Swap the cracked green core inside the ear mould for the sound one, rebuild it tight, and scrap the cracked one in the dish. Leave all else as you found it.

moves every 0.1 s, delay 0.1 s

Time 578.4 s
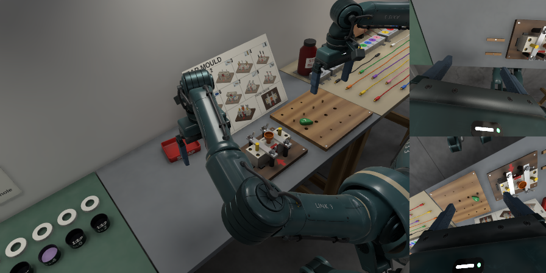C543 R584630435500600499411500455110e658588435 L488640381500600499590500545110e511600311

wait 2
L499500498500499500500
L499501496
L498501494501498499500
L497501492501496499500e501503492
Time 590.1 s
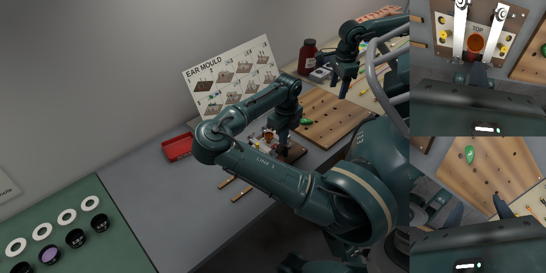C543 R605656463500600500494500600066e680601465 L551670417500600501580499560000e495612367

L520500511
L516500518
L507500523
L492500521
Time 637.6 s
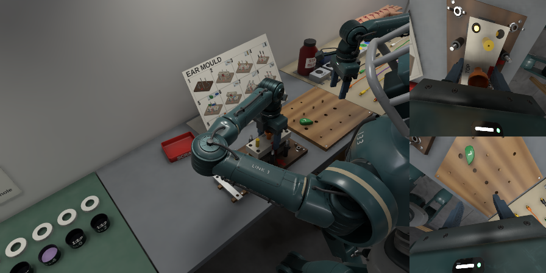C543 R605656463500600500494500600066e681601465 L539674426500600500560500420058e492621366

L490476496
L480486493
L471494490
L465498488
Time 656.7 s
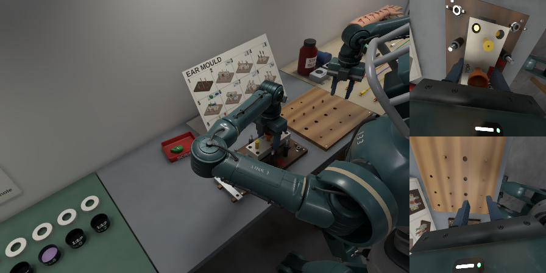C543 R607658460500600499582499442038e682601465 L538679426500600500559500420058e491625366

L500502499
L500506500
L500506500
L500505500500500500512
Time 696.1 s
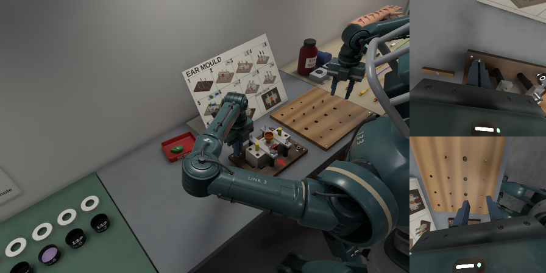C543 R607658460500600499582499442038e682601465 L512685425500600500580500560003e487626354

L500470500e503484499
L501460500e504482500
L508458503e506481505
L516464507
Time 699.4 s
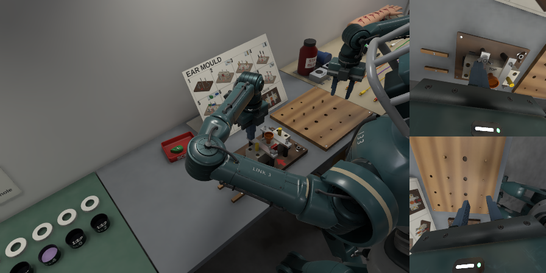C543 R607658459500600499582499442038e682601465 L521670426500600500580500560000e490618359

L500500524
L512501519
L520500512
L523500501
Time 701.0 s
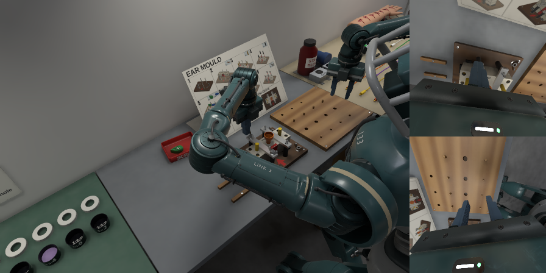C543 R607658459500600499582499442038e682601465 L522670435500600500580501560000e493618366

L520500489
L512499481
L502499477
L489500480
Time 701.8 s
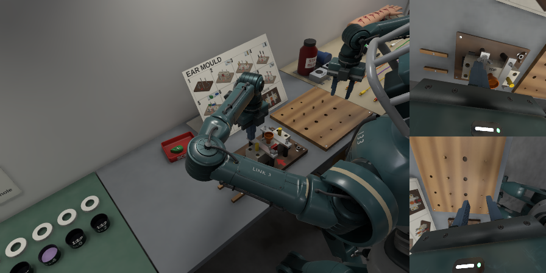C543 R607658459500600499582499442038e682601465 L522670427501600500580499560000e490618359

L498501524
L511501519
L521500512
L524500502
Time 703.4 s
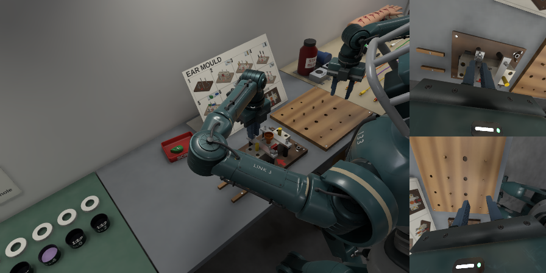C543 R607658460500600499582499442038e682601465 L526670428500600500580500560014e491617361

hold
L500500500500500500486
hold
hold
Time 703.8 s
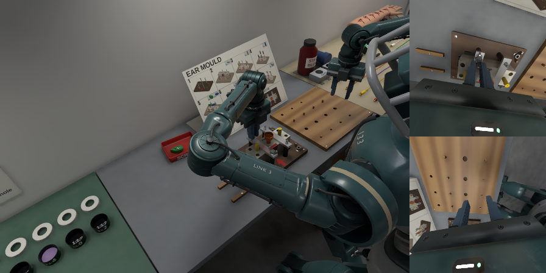C543 R607658460500600499582499442038e682601465 L526670428500600500580500560007e491617361

hold
hold
hold
L499500500500505500500
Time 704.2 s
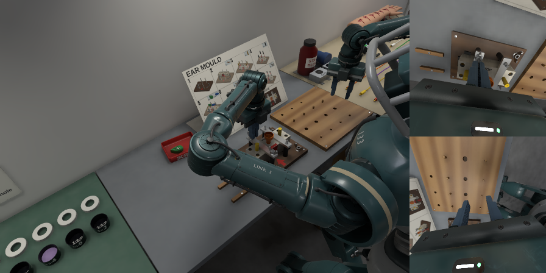C543 R607658460500600499582499442038e682601465 L526670428500600500580500560003e491617361

L498500499500513500500
L498500499501518500500
L498500499501520500500
L498500499501521500500
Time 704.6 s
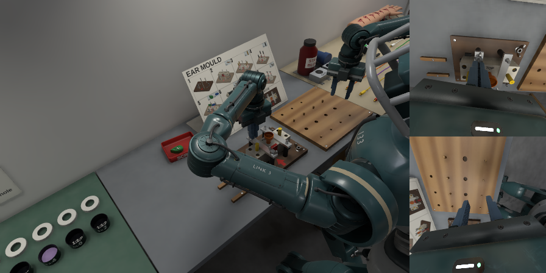C543 R607658460500600499582499442038e682601465 L526670428500600500591500541003e491619361

L498500500500521500500
L498500500500520500500e500499499
L497500500501520500500
L498500500501516500500
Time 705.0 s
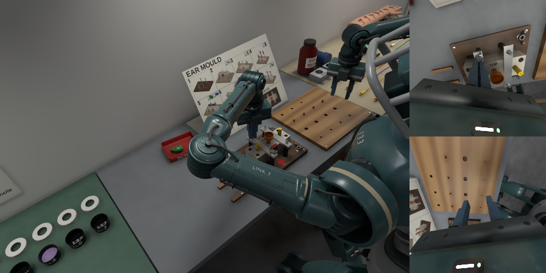C543 R607658460500600499582499442038e682601465 L525670428500600500599500512003e490619361

hold
L499500500500503500500
hold
hold
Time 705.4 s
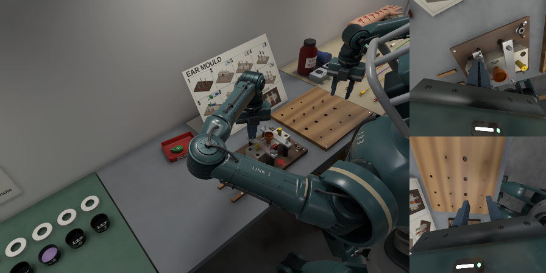C543 R607658460500600499582499442038e682601465 L525670428500600500600500505003e490619361

L499500500500500500511
hold
hold
hold
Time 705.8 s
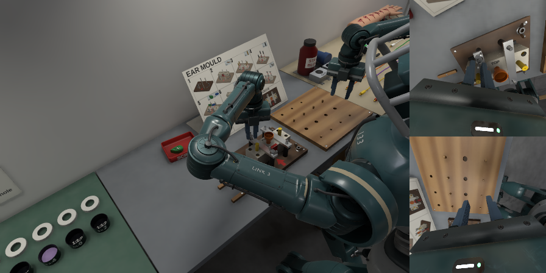C543 R607658460500600499582499442038e682601465 L524670428500600500600501505014e490619361

L501496500
L501488500
L504486495500496500500
L510491488500490500500
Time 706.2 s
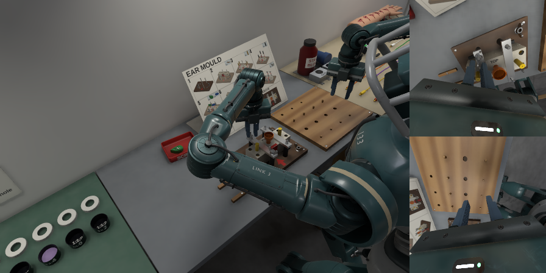C543 R607658460500600499582499442038e682601465 L525667428500600500600500505014e490619361

L515496483500485500500
L516499481500483500500
L516500481500482500500
L517500480500482499500
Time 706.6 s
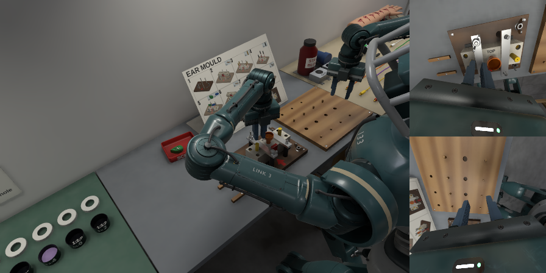C543 R607658460500600499582499442038e682601465 L532666419499600500595501530014e490616357

L517500480499483499500
L517500480499483500500e501491493
L515501482499484500500
L513504485500487500500
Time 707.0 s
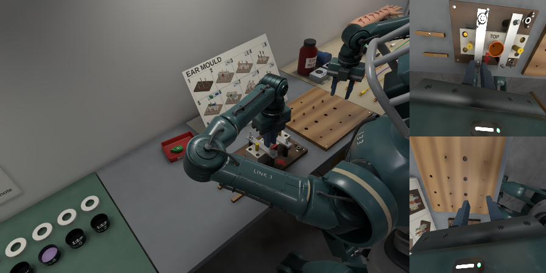C543 R607658460500600499582499442038e682601465 L539666411499600500585501553014e490613354

L509509490500491499500
L504513495
L501511499
L500506500500500500500
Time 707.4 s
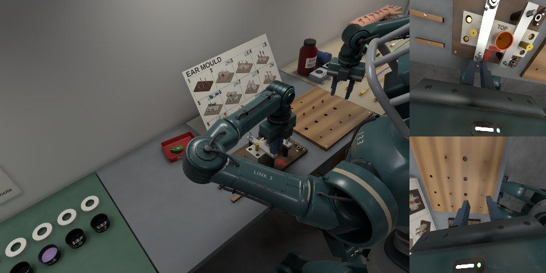C543 R607658460500600499582499442038e682601465 L541670408500600500580500560014e489614353

hold
hold
L500500500500500500486
hold
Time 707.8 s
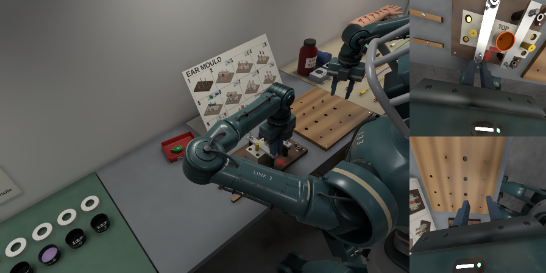C543 R607658460500600499582499442038e682601465 L541671408500600500580500560012e489615353

hold
hold
hold
hold
L499500500500504500500
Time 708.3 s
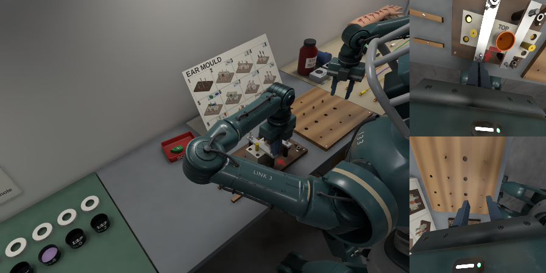C543 R607658460500600499582499442038e682601465 L541670408500600500580500560003e489614353

L499500500500512500500
L498500500500518500500
L498500499501520500500
L497500500501520500500
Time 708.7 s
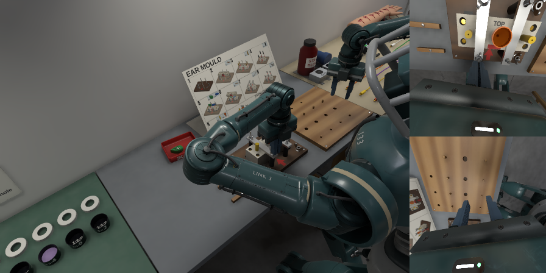C543 R607658460500600499582499442038e682601465 L541670408499600500591501541003e489616354

L497500500501521500500
L497500500500521500500e499500498
L497500500500521500500
L497500500501520500500
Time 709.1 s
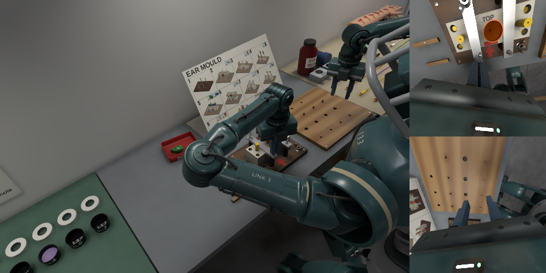C543 R607658460500600499582499442038e682601465 L540670408499600499599501512003e489617353

L497500500501521500500
L497500500501517500500
hold
L499500501500503500500
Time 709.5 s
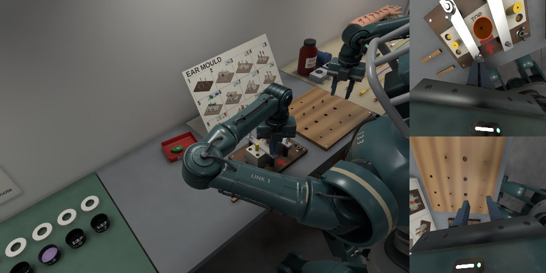C543 R607658460500600499582499442038e682601465 L539670408500600500600500491003e488618353

hold
hold
L499500500500500500511
hold
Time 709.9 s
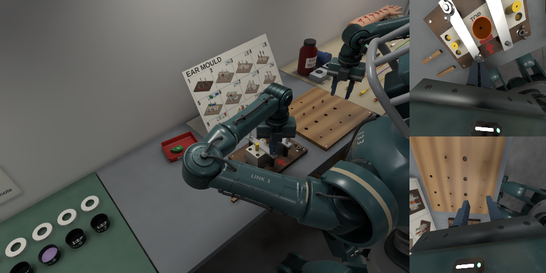C543 R607658460500600499582499442038e682601465 L539670408499600500600501490003e488618353

hold
hold
L501495501
L501486501
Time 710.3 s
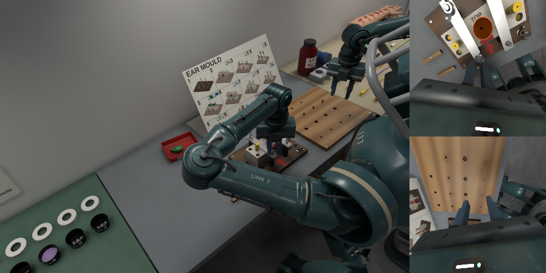C543 R607658460500600499582499442038e682601465 L539670408499600500600500490014e488618353

L506484505500496500500
L515491510500488500500
L521497515500483500500
L523499517500481499500
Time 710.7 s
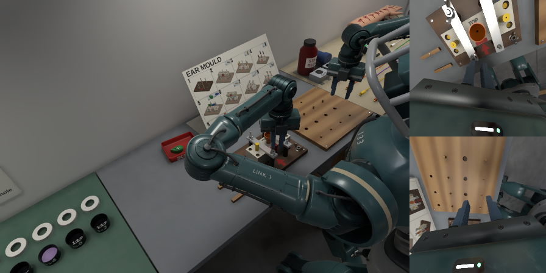C543 R607658460500600499582499442038e682601465 L544665412499600500600501505014e491614359

L524500516500481499500
L524500516500481500500e516488524
L524500517500481500500e518488524
L524500517500481500500e518490523
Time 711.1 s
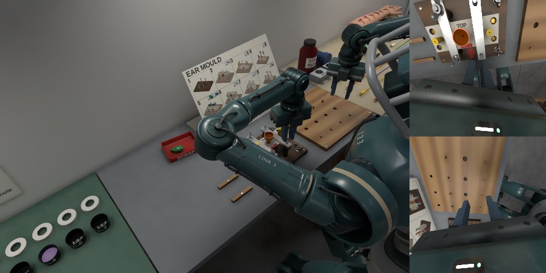C543 R607658460500600499582499442038e682601465 L553665418499600500596501529014e496611367

L523502516500481499500e518493522
L520504514500481499500
L517511512500484500500
L513523509500490500500
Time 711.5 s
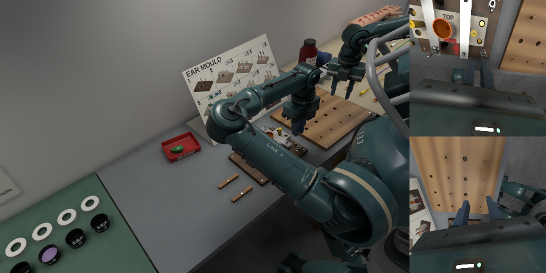C543 R607658460500600499582499442038e682601465 L563668425499600500582500557014e505607378

L508530506
L503530502500499499500
L501523500
L500511500
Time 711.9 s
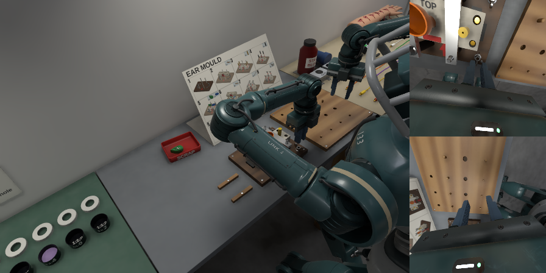C543 R607658460500600499582499442038e682601465 L565679427500600500580500560014e505613382

hold
hold
L501508500
L501515500
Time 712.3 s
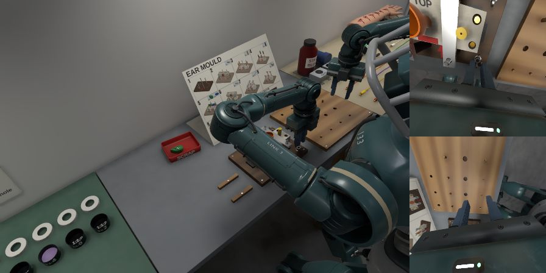C543 R607658460500600499582499442038e682601465 L565681427500600500580500560014e505614383

L501514499
L500508500
Le502498501
L500501500
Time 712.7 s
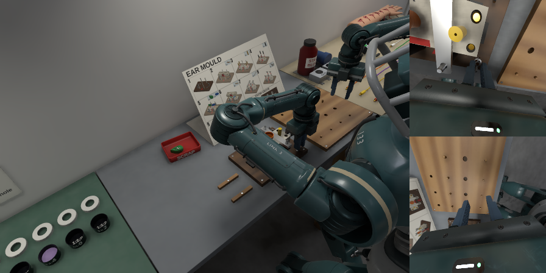C543 R607658460500600499582499442038e682601465 L566686427500600500580500560014e506616384

hold
L500500500500500500486
L499500500
hold
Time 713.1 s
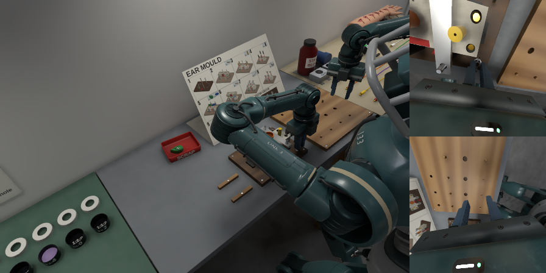C543 R607658460500600499582499442038e682601465 L566685427500600500580500560004e506615384

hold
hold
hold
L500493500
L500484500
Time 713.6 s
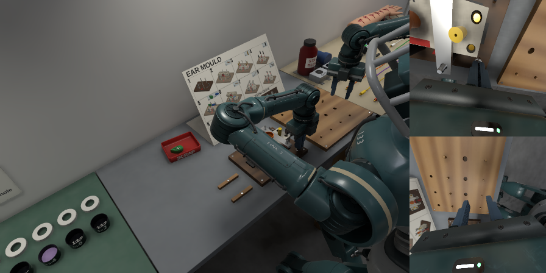C543 R607658460500600499582499442038e682601465 L566685427500600500580500560003e506615383

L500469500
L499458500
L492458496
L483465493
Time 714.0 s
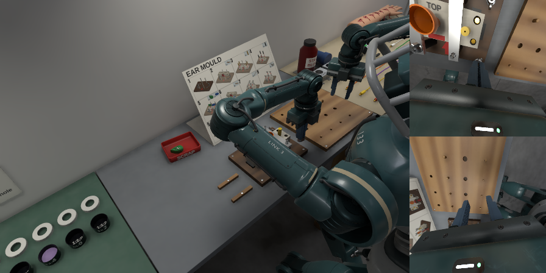C543 R607658460500600499582499442038e682601465 L564669426500600500580500560003e505609379

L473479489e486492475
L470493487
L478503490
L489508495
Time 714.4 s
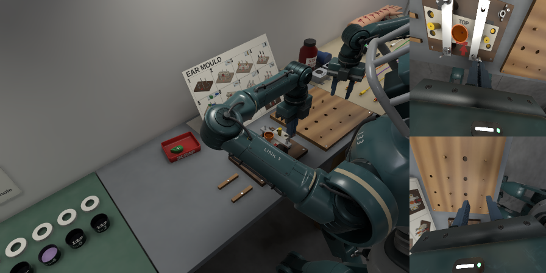C543 R607658460500600499582499442038e682601465 L554664421501600500580499560003e499608369

L496510499
L499510500500500501500
L500510500
L500509501
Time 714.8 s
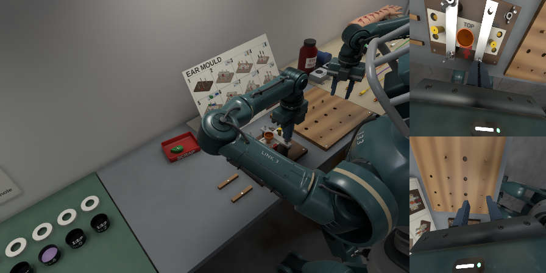C543 R607658460500600499582499442038e682601465 L553668421500600500580500560003e498609369

L500506501
hold
hold
L499501501500500500511
